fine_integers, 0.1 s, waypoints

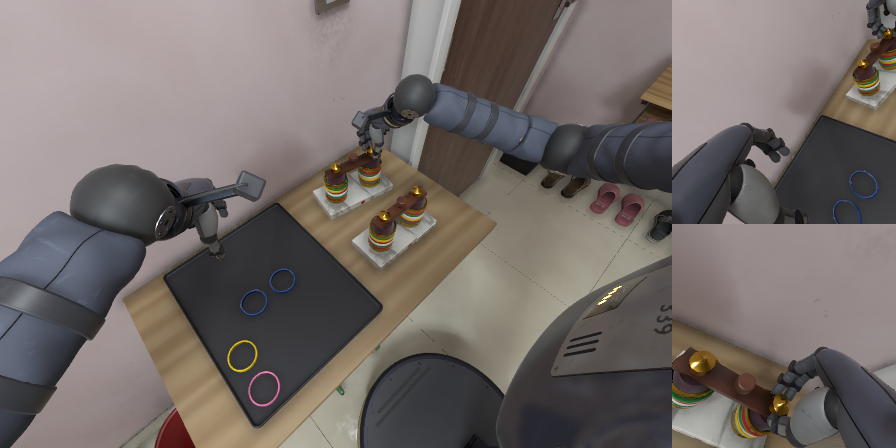R 606 -212 133, 0 0 -100, 97 -24 0, 20, tips 14 28 125, 24 63 126, 6 64 125, -10 43 56, -22 42 51. L 540 200 252, 0 0 -100, -90 43 0, 64, tips 15 -7 124, 24 -86 126, 6 -86 126, -10 -40 66, -21 -38 59. Base. Camera 209 222 645, 45 -35 -82, -65 -76 -3
60639,-21222,13287,24724,19337,-56,2041,1416,2780,12501,2363,6281,12558,559,6360,12503,-1045,4254,5598,-2182,4156,5136,53986,19953,25230,16805,-26529,34,6425,1483,-700,12447,2352,-8630,12562,627,-8620,12575,-980,-4021,6568,-2116,-3850,5905,0,0,0

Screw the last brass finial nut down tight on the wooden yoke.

60610,-21379,13363,22576,21856,-119,2433,1383,2560,12505,2371,6616,12574,556,6685,12520,-974,4214,5625,-2139,4152,5138,53949,19916,25224,16736,-26563,1,6415,1439,-731,12449,2349,-8647,12562,626,-8637,12577,-1050,-4093,6443,-2044,-3863,5826,-5,-1,1
